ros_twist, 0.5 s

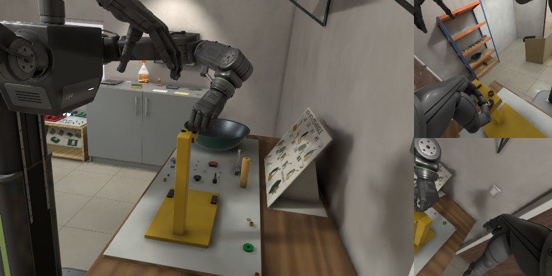R 432 -308 464, 0 0 -100, 100 0 0, 81, tips 13 -10 103, 18 89 104, 3 90 105, -11 90 102, -24 88 86. L 483 -92 290, -27 8 -96, 28 96 0, 0, tips 15 -31 91, 16 -44 92, 5 -37 58, -8 -33 53, -18 -33 47. Base. Camera 609 -833 538, -12 94 -33, 99 15 8

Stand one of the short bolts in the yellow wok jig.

right_twist: {linear: {x: 0.000, y: 0.000, z: 0.000}, angular: {x: 0.00, y: 0.00, z: 0.00}}
right_gripper: {position: 0.081}
right_thumb: {thumb_x: 0.000, thumb_y: 0.000, thumb_z: 0.000}
right_index: {index_x: 0.000, index_y: 0.000, index_z: 0.000}
right_middle: {middle_x: 0.000, middle_y: 0.000, middle_z: 0.000}
right_ring: {ring_x: 0.000, ring_y: 0.000, ring_z: 0.000}
right_little: {little_x: 0.000, little_y: 0.000, little_z: 0.000}
left_twist: {linear: {x: 0.000, y: 0.000, z: 0.027}, angular: {x: 0.00, y: 0.00, z: 0.00}}
left_gripper: {position: 0.000}
left_thumb: {thumb_x: 0.000, thumb_y: 0.000, thumb_z: 0.000}
left_index: {index_x: 0.000, index_y: 0.000, index_z: 0.000}
left_middle: {middle_x: 0.000, middle_y: 0.000, middle_z: -0.006}
left_ring: {ring_x: 0.000, ring_y: -0.002, ring_z: -0.006}
left_little: {little_x: 0.000, little_y: 0.000, little_z: -0.003}
cmd_vel: {linear: {x: 0.000, y: 0.000}, angular: {z: 0.000}}
